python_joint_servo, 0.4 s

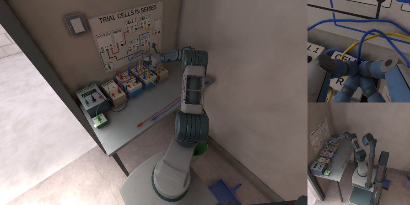R joints 60 -20 50 73 -54 12 103, 737 -302 140, 79 36 -49, -1 -80 -60, 4, tips 0 -14 156, 12 0 156, 0 9 154, -7 0 153. Torso joints 527. Base. Head -34 50. Camera 4 120 695, 53 -36 -77, -56 -83 0
arm.servo_j([1.054, -0.348, 0.879, 1.267, -0.939, 0.218, 1.801])
arm.gripper.move(0.004)
arm.move_thumb(0.000, -0.014, 0.156)
arm.move_index(0.012, 0.000, 0.156)
arm.move_middle(0.000, 0.009, 0.154)
arm.move_ring(-0.007, 0.000, 0.153)
torso.move(0.527)
base.move(0.000, 0.000, 0.000)
head.move(-0.592, 0.873)

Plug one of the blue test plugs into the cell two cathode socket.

arm.servo_j([1.046, -0.342, 0.917, 1.258, -0.941, 0.189, 1.789])
arm.gripper.move(0.000)
arm.move_thumb(0.000, 0.015, 0.135)
arm.move_index(-0.028, 0.000, 0.119)
arm.move_middle(0.000, -0.027, 0.121)
arm.move_ring(0.028, 0.000, 0.120)
